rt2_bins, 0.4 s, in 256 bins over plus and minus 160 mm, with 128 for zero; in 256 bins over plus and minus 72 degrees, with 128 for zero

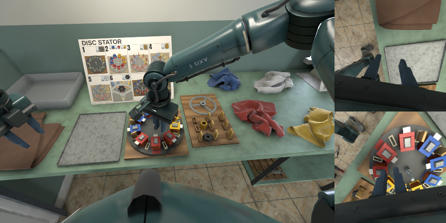R 428 -17 98, 0 0 -100, 61 79 0, 16. L 393 364 148, 1 0 -100, 93 -37 1, 41. Base. Camera 109 -9 508, 69 -7 -72, -11 -99 0

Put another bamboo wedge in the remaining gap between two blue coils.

0 122 45 126 127 128 174 219 128 128 128 128 128 128 160 128 128 128
